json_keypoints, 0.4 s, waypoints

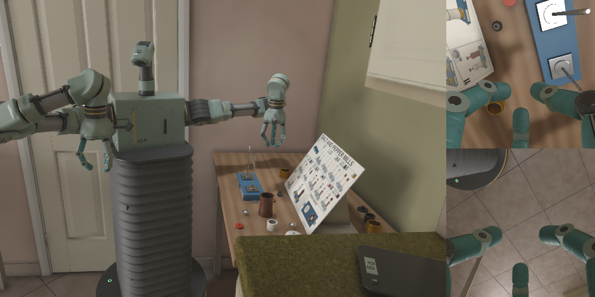R 354 -214 235, -1 0 -100, 82 -58 -1, 43, tips 0 -30 146, 26 15 146, -26 15 147. L 271 462 209, 1 -1 -100, -10 -99 0, 23, tips 0 20 146, 17 -10 146, -17 -10 147. Base. Camera 1303 -266 605, -85 41 -33, 42 91 4
{"right": {"points": [355.2, -214.3, 354.8, 328.6, -195.9, 235.0, 380.2, -232.4, 234.6], "thumb": [0.0, -29.5, 146.3], "index": [25.8, 14.7, 146.5], "middle": [-25.8, 14.7, 146.7]}, "left": {"points": [269.7, 462.5, 328.8, 268.5, 440.3, 208.9, 272.9, 483.4, 208.7], "thumb": [0.0, 19.7, 146.4], "index": [16.7, -9.8, 146.1], "middle": [-17.4, -9.7, 146.5]}, "base": [0.0, 0.0, 0.000]}

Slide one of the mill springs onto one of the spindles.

{"right": {"points": [355.9, -214.9, 354.5, 329.1, -196.3, 234.7, 381.0, -233.1, 234.2], "thumb": [0.0, -29.7, 146.3], "index": [26.1, 15.5, 146.7], "middle": [-26.3, 14.6, 146.7]}, "left": {"points": [246.9, 607.6, 332.6, 251.0, 586.8, 212.5, 243.4, 629.5, 212.7], "thumb": [0.0, 19.8, 146.4], "index": [16.9, -9.8, 146.1], "middle": [-17.5, -9.6, 146.5]}, "base": [0.0, -0.1, 0.000]}
